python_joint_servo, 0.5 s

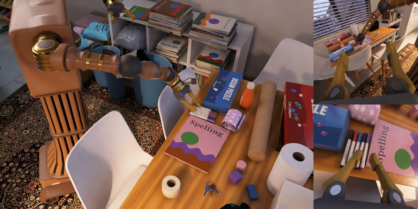R joints 90 28 50 71 -131 -60 -64, 647 -348 59, 52 -51 -69, -70 -71 0, 21. L joints 131 62 29 124 37 -33 50, 406 129 322, 19 -97 -13, -98 -20 7, 100. Torso joints 374. Camera 184 -1289 1072, 20 69 -69, 96 -28 -1
right.servo_j([1.568, 0.484, 0.874, 1.241, -2.295, -1.054, -1.115])
right.gripper.move(0.021)
left.servo_j([2.293, 1.089, 0.513, 2.165, 0.646, -0.584, 0.878])
left.gripper.move(0.100)
torso.move(0.374)

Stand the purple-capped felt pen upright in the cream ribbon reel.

right.servo_j([1.507, 0.450, 0.853, 1.167, -2.311, -1.006, -1.083])
right.gripper.move(0.000)
